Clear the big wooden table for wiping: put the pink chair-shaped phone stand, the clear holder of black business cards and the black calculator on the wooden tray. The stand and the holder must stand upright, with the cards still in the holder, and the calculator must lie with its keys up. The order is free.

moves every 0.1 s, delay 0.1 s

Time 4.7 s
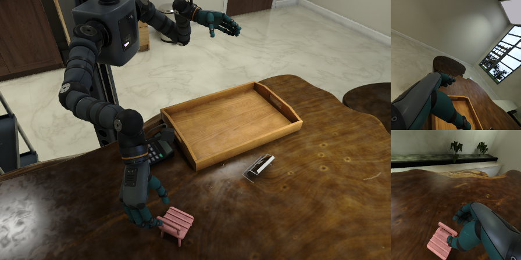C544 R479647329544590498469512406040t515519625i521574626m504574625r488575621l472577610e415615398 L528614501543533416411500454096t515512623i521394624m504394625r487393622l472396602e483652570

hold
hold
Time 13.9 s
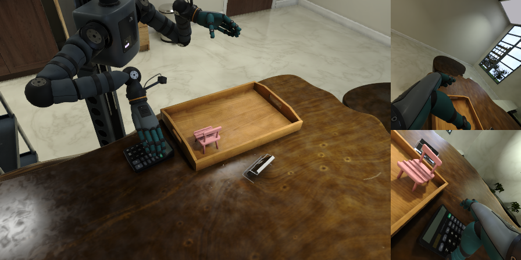C544 R462669407493600494553498415096t515468611i521625611m503626612r488626609l471620590e394612398 L529614501543533416411500454096t515512623i521394624m504394625r487393622l472396602e484652570

R497523500t500503502i500497503m501497503r500496503l501496504
R498518501t500505503i500494504m501494504r500494504l501494505
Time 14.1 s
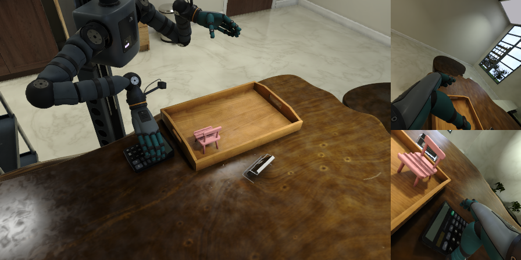C544 R462674407493600494553498415096t515468611i521625611m503626612r488626609l471620590e394613398 L529614501543533416411500454096t515512623i521394624m504394625r487393622l472396602e484652570

R498513501t500505503i500494504m500494504r500494504
R499507501i500494504m500494504r500495504
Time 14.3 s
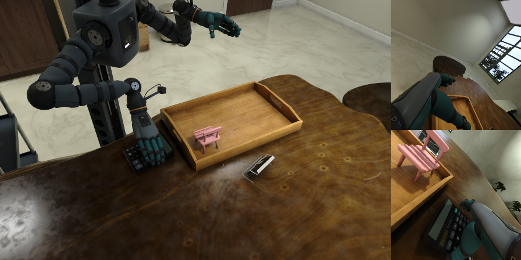C544 R461679407493600494553498415096t516471613i521623613m504623615r488623611l472616593e394615399 L529614501543533416411500454096t515512623i521394624m504394625r487393622l472396602e484652570

Ri500496503r500496503
Rt499502501
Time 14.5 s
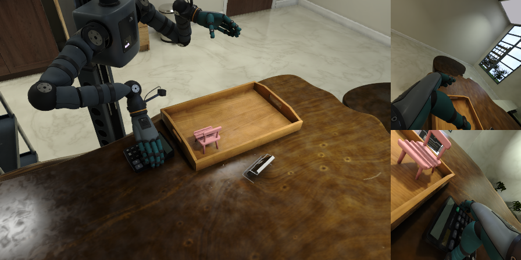C544 R461681407493600494553498415096t516474614i521619616m504620617r488620614l473611597e394615399 L529614501543533416411500454096t515512623i521394624m504394625r487393622l472396602e484652570

Rt499503502i500499500l499502498
Rt500504502i500497501m500498500r500495503l499499501
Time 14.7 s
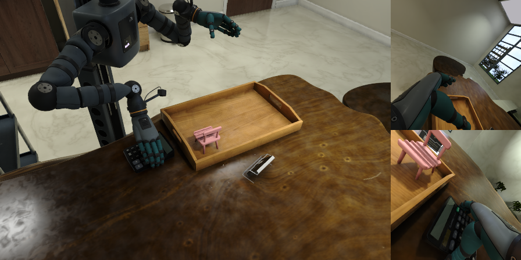C544 R461681407493600494553498415096t515474615i521618617m504618619r488617615l473611597e394616399 L529614501543533416411500454096t515512623i521394624m504394625r487393622l472396602e484652570

Rt501514506i500491504m500495501
Rt501526508i499484506m500491502
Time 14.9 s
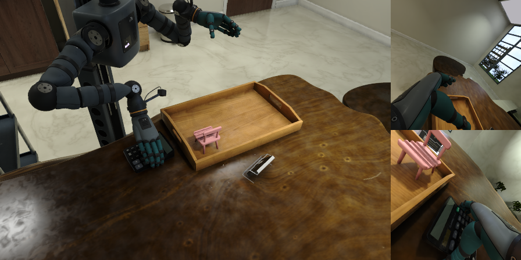C544 R461681407493600494553498415096t515477617i521618617m504617619r488617616l473610598e394616399 L529614501543533416411500454096t515512623i521394624m504394625r487393622l472396602e484652570

Rt502532507i499482505m500491502r500494502
R499498501i499483505m500492502r500494502
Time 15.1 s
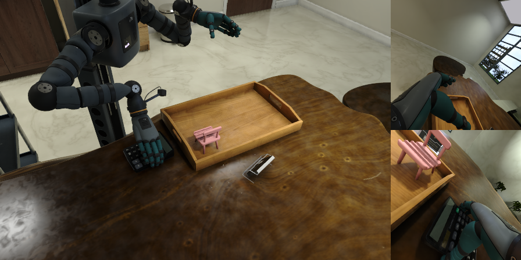C544 R461681407493600494553498415096t515484620i521614618m504614619r488614618l472610598e394615399 L529614501543533416411500454096t515512623i521394624m504394625r487393622l472396602e484652570

R499487501t502531505i500480506m500489503r500493502l500497502
R500474501t500531504r500494502
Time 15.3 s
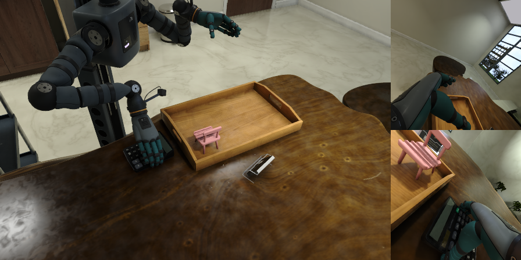C544 R461680407493600494553499415096t516485620i521614618m504614619r488614618l472610598e394615399 L529614501543533416411500454096t515512623i521394624m504394625r487393622l472396602e484652570

R503463503500497500500t498531505 L499499502
R505459505500494500500t497532505
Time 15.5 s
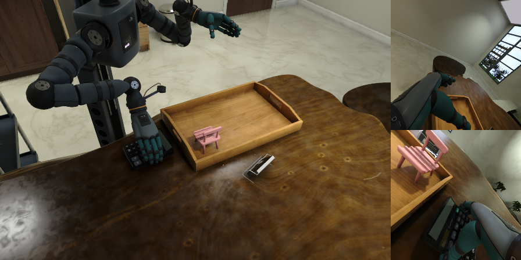C544 R461675407493600494553498415096t518485620i521613619m504613620r487613618l472608600e393613399 L529614501543533416411500454096t515512623i521394624m504394625r487393622l472396602e484652570

R503473504500495500500
R501491502t498531505i500482505m500491502r501496501
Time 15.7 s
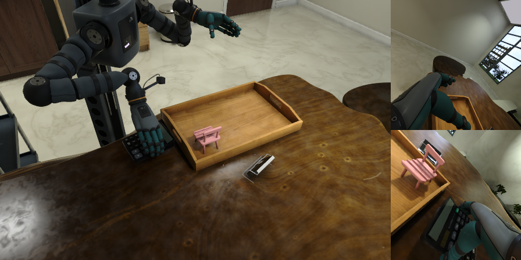C544 R462667408494600494556499417096t517484620i521613619m504612620r487612618l472607600e393611399 L529614501543533416411500454096t515512623i521394624m504394625r487393622l472396602e484652570

R500499501
Rt498528504i500483505m500492502
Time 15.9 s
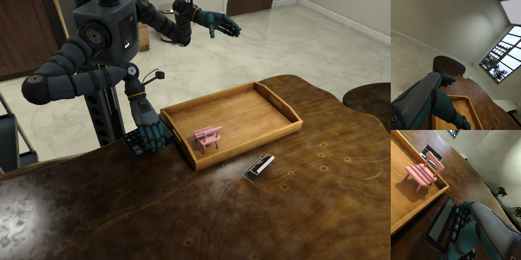C544 R463664409493600494558499419096t516484620i521613619m504613620r488613618l472607600e392610399 L529614501543533416411500454096t515512623i521394624m504394625r487393622l472396602e484652570

R501497502500499500500t497526504i500484505
R508487508500493500500t497525504i500485505m500493502r500496501
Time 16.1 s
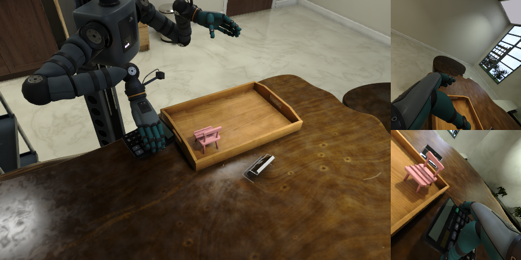C544 R463664409493600494558499419096t516484620i521613619m504613621r488613618l472607600e392610399 L529614501543533416411500454096t515512623i521394624m504394625r487393622l472396602e484652570

R516478515499486499500t497523504
R521481521499482500500t498520504i500485505
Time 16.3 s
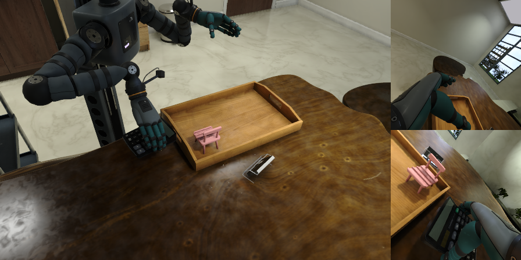C544 R464662410494600494561499421096t515485621i521614619m504613621r488613617l472607600e393611398 L529614501543533416411500454096t515512623i521394624m504394625r487393622l472396602e484652570

R525489524500481500500t498518504i500485505r500496502e525514498
R527495525500481500500t498516503i500486504m501493501
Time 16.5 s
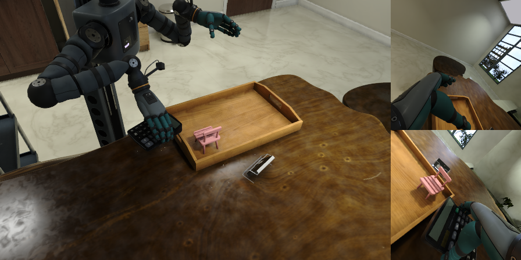C544 R469658414495600493572499430096t515485621i521614619m504614621r488614617l472607600e397613398 L529614501543533416411500454096t515512623i521394624m504394625r487393622l472396602e484652570

R527498525500481500500t498515503i500488504m501494501
R527499525500482500500t498515503m500495501r500496502
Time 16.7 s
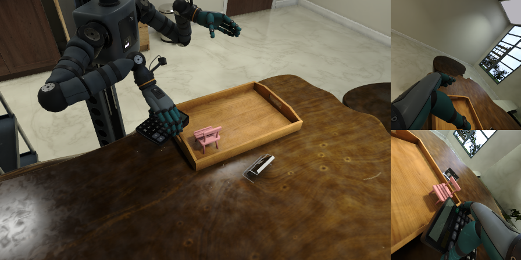C544 R475657419496600492581499441096t515484620i521613619m504613621r488613618l472607600e403616398 L529614501543533416411500454096t515512623i521394624m504394625r487393622l472396602e484652570

R527499525500482499500t498516503r500495502
R527499526500481499500t499517504
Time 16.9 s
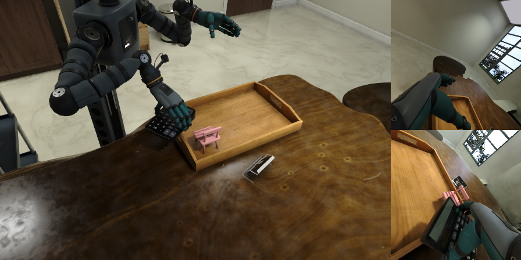C544 R482657424496600492588499453096t515484620i522613619m505613621r488613618l472607600e409620398 L529614501543533416411500454096t515512623i521394624m504394625r487393622l472396602e484652570

R527499525500481499500
R527499525500481499500
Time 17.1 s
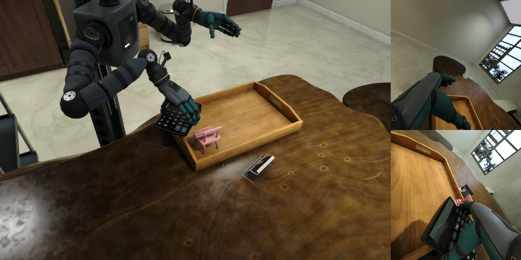C544 R488657430498600491594499467096t515484620i521613619m504613621r488613618l472607600e415623399 L529614501543533416411500454096t515512623i521394624m504394625r487393622l472396602e484652570

R527499525500482500500
R527499525500482500500
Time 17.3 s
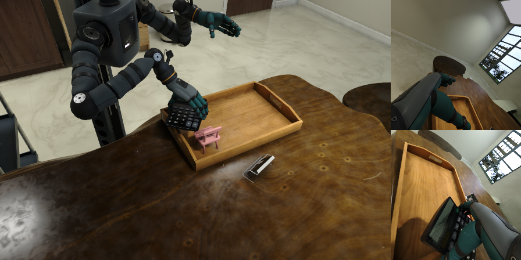C544 R494657435499600491598499481096t515484620i521613619m504613621r488613618l472607600e421625401 L529614501543533416411500454096t515512623i521394624m504394625r487393622l472396602e484652570

R527499525500481499500e525503509
R527499525500481499500
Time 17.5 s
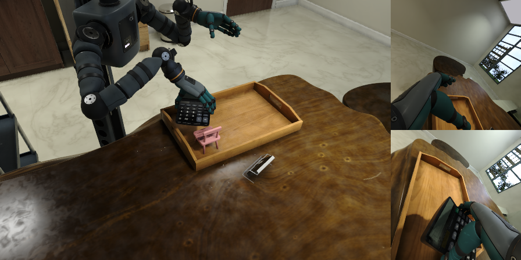C544 R500657440500600491600499494096t515484620i521613619m504613621r488613618l472607600e427627403 L529614501543533416411500454096t515512623i521394624m504394625r487393622l472396602e484652570

R526499525500481499500
R526503525501482499500
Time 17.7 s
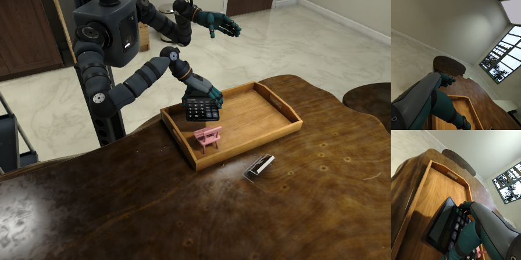C544 R507657446502600491600499509096t515484620i521613619m504613621r488613618l472607600e433627405 L529614501543533416411500454096t515512623i521394624m504394625r487393622l472396602e484652570

R525508523501482499500
R522520520500482499500
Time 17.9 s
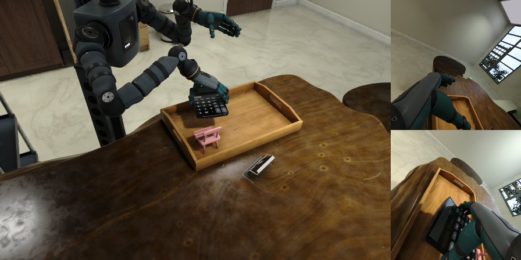C544 R513658451503600492597499523096t515484620i521613619m504613621r488613618l472607600e438628408 L529614501543533416411500454096t515512623i521394624m504394625r487393622l472396602e484652570

R519531517500484499500
R511536511500490500500
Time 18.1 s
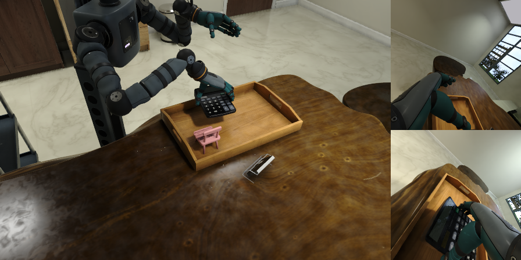C544 R518662455504600492593499537096t515484620i521613619m504613621r488613618l472607600e442630411 L529614501543533416411500454096t515512623i521394624m504394625r487393622l472396602e484652570

R503533504500496500500t500517504i499488504r500494502
R499525501
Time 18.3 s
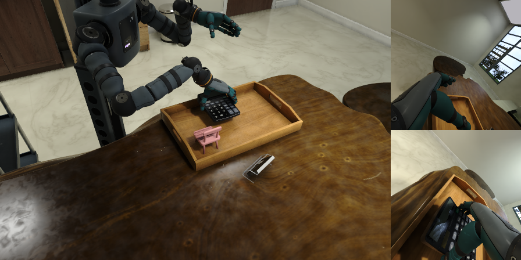C544 R522670458504600493589499545096t515484620i521613619m504613621r488613618l472607600e444633414 L529614501543533416411500454096t515512623i521394624m504394625r487393622l472396602e484652570

R498517500
R499508500
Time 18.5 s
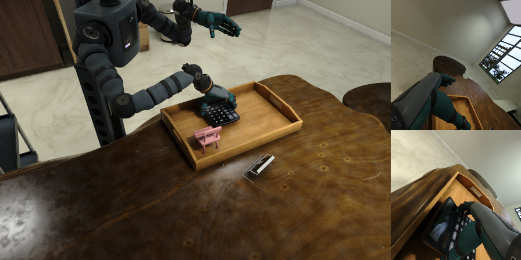C544 R522676459504600493589499546096t515483620i521613619m504613621r488613619l472607600e443636414 L529614501543533416411500454096t515512623i521394624m504394625r487393622l472396602e484652570

hold
R499500500
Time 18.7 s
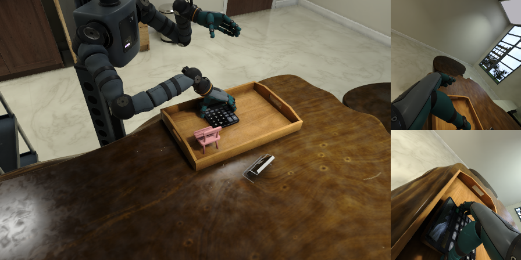C544 R522678458505600493589499545096t516483620i521613619m504613621r488612619l472607600e442637414 L529614501543533416411500454096t515512623i521394624m504394625r487393622l472396602e484652570

hold
Rt500514504i500491504m500497501r500496501
Rt499504501i500497501m500499500r500499501
R499499500t500499500i500500499m500501500r500501500
Rt500499499i500501499m500501499r500501499l500502499
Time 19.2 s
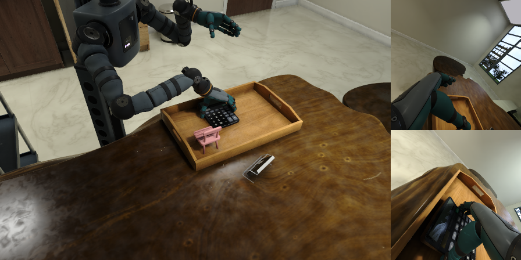C544 R522678458505600493589499545096t516483620i521614619m504613621r488613619l472607600e442637414 L529614501543533416411500454096t515512623i521394624m504394625r487393622l472396602e484652570

Rt500498499i500502499m500502499r500502498l500503498
Rt500498499i500502499m500502498r500502498l500503498
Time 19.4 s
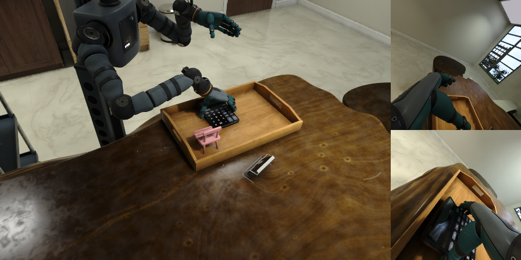C544 R522678458505600493589499545096t516482620i521615618m504614620r488614618l472608600e442637414 L529614501543533416411500454096t515512623i521394624m504394625r487393622l472396602e484652570

Rt499495497i500506496m500506496r500507495l500505496
Rt500491495i500506496m500506496r500508494l500507494
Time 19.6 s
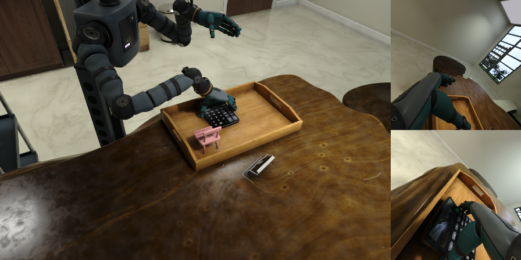C544 R522678458505600493589499545096t516481619i521616618m504616619r487615617l472610599e442637414 L529614501543533416411500454096t515512623i521394624m504394625r487393622l472396602e484652570

Rt501492495i500504497m500505497
R499500499t499496497r500503498l500505496
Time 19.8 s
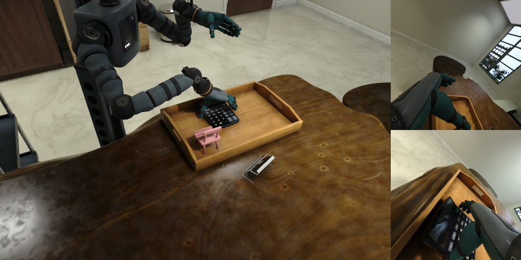C544 R522678458505600493589499545096t516476617i521620615m504620617r487620613l472613596e442637414 L529614501543533416411500454096t515512623i521394624m504394625r487393622l472396602e484652570

Rt499499499l499504496
hold
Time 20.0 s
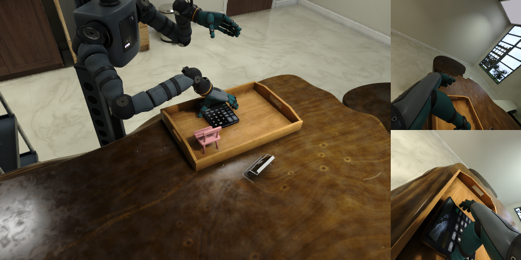C544 R522678458505600493589499545096t516472614i521621614m504622615r487623611l472616593e442637414 L529614501543533416411500454096t515512623i521394624m504394625r487393622l472396602e484652570

hold
R498483500
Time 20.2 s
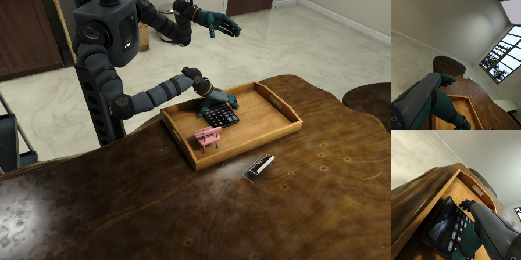C544 R522678458505600493589499545096t515472614i521621614m504622615r487623611l471618591e442637414 L529614501543533416411500454096t515512623i521394624m504394625r487393622l472396602e484652570

R499466499t500502501i500498501m500498501r500497502l500499501
R501454496498499498500t500503501i500499500m500499500l501498502
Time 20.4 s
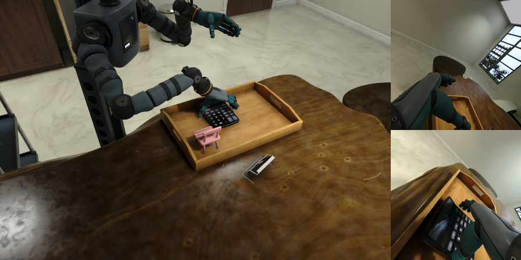C544 R521675458505600493589499545096t515472614i521621614m504622615r487623611l471619591e442636414 L529614501543533416411500454096t515512623i521394624m504394625r487393622l472396602e484652570

R503451491495497496500t500509504i500497502m500498501
R507455480492496494500t500501500i500502499m500501500
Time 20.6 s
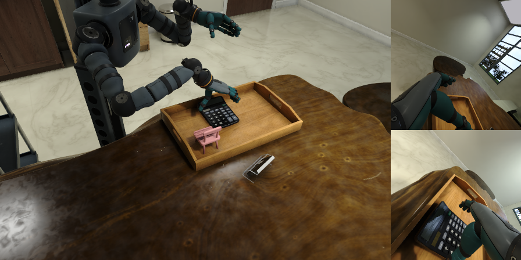C544 R522666457506599492589498546096t515473614i521620614m504621616r487621613l471618591e444632413 L529614501543533416411500454096t515512623i521394624m504394625r487393622l472396602e484652570

R511462470489494492500t500505502i500498501m500498501
R514473462487494491500t500496499i500500501m500499501e497482492
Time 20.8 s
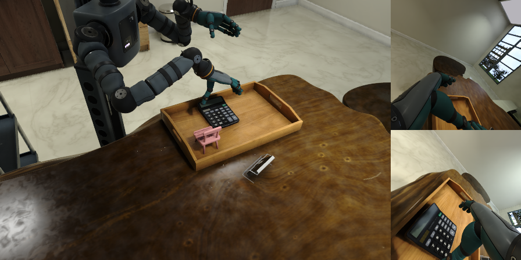C544 R524655453511598486587497549096t515478616i521620615m504620616r487620613l472617592e445627412 L529614501543533416411500454096t515512623i521394624m504394625r487393622l472396602e484652570

R516482457486494491500t500501501i500499500m500499500
R517490453486494491500t500496499i500500501m500500501
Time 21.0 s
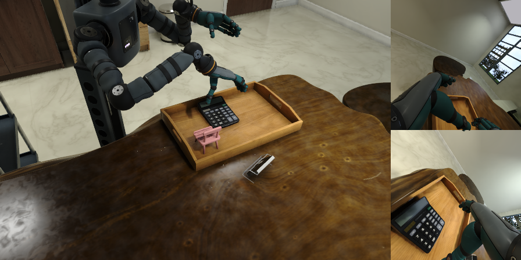C544 R527649444518596477585496553096t515478617i521619615m504620616r487620613l472617593e444623410 L529614501543533416411500454096t515512623i521394624m504394625r487393622l472396602e484652570

R517495453487494490500
R517500452487494490500
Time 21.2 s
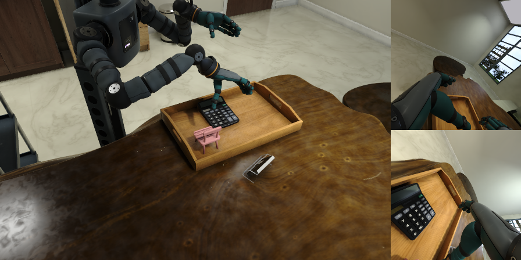C544 R531646434526591469582497557096t515476616i521619615m504620617r487620613l472617593e442621408 L529614501543533416411500454096t515512623i521394624m504394625r487393622l472396602e484652570

R517504453486494490500t500499499
R517508453486494490500
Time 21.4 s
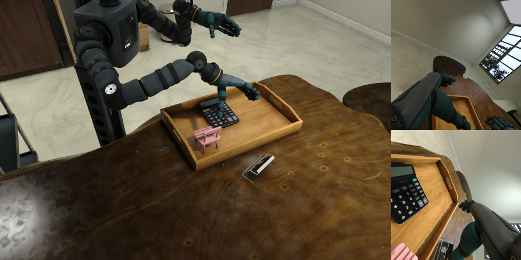C544 R536646423534586462579496561096t515474616i521619616m504620617r487620613l472617593e440622407 L529614501543533416411500454096t515512623i521394624m504394625r487393622l472396602e484652570

R517513454486494490500
R515521458487495490500
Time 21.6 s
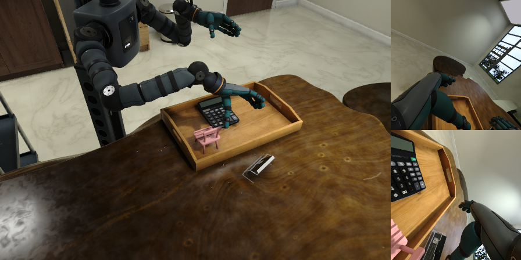C544 R540648412542579455576497565096t515474615i521619616m504620617r487620613l472617593e439622407 L529614501543533416411500454096t515512623i521394624m504394625r487393622l472396602e484652570

R513528465489495491500
R508531477492497494500
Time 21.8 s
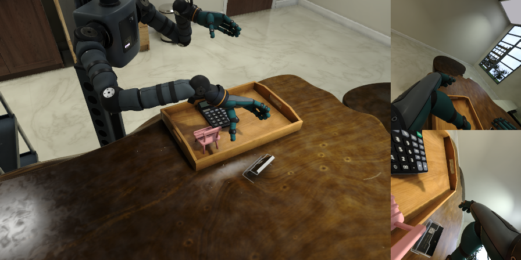C544 R544652402549571449573499568096t515474615i521619616m504620617r487620613l472617593e439625407 L529614501543533416411500454096t515512623i521394624m504394625r487393622l472396602e484652570

R504530489
R501518498498499499500
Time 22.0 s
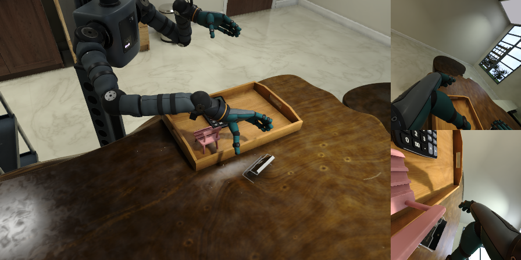C544 R546658396553565447571499570096t515474615i521619616m504620617r487620613l472617593e439628408 L529614501543533416411500454096t515512623i521394624m504394625r487393622l472396602e484652570

R499505501
R498500502500500500500
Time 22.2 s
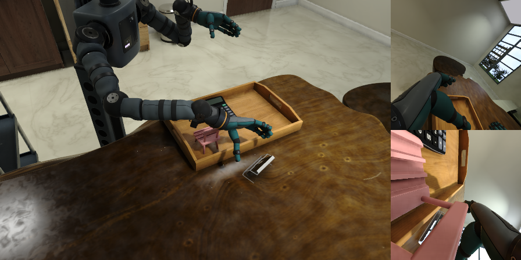C544 R547663395554564446571500571096t515474615i521619616m504620617r487620613l472617593e439630409 L529614501543533416411500454096t515512623i521394624m504394625r487393622l472396602e484652570

hold
R500501501
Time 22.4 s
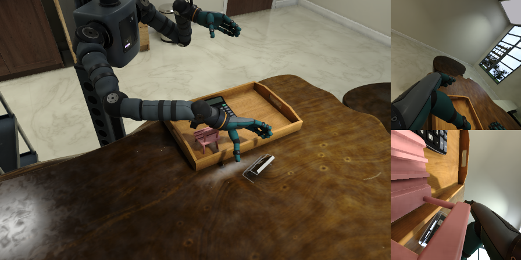C544 R547663395554564446571500571096t515474615i521619616m504620617r487620613l472617593e439630409 L529614501543533416411500454096t515512623i521394624m504394625r487393622l472396602e484652570

R504509497
R507518493
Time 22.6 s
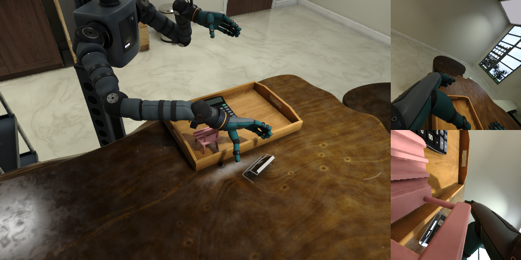C544 R547664395554564446571500571096t515474615i521619616m504620617r487620613l472617593e439630409 L529614501543533416411500454096t515512623i521394624m504394625r487393622l472396602e484652570

R510523491
R510523490t500502501i500496502m500497502r500498502l500498502
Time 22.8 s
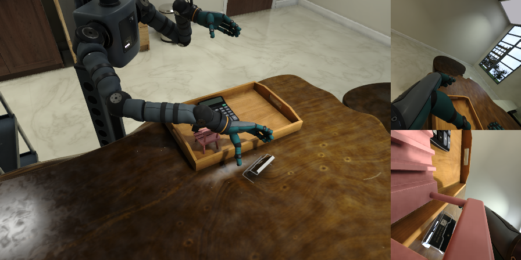C544 R548668393554564446571500571096t515474615i521619616m504620617r487620613l472617593e442631411 L529614501543533416411500454096t515512623i521394624m504394625r487393622l472396602e484652570

R508519492t500508505i500494504m500495504r500492506l500493506
R505514495t500510506m500495503l500491507
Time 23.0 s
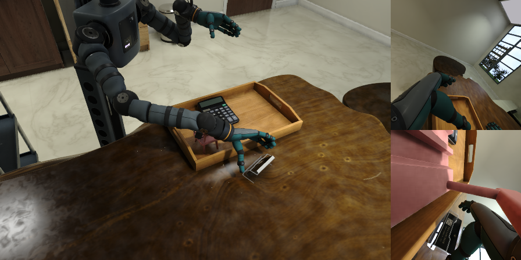C544 R551673390554565446571500571096t515475615i521618616m504619618r487620614l472616593e446633415 L529614501543533416411500454096t515512623i521394624m504394625r487393622l472396602e484652570

R501507499i500495503m500494503r500494504l500495504
Rt500499499i500494503m500494503r500496502l500497502
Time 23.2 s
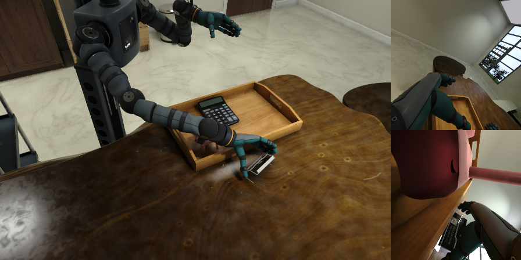C544 R553677389554565446571500571096t515481619i521614619m504615621r487614618l472611598e450633418 L529614501543533416411500454096t515512623i521394624m504394625r487393622l472396602e484652570

Rt500498499
Rt500501500i500499500m500501500
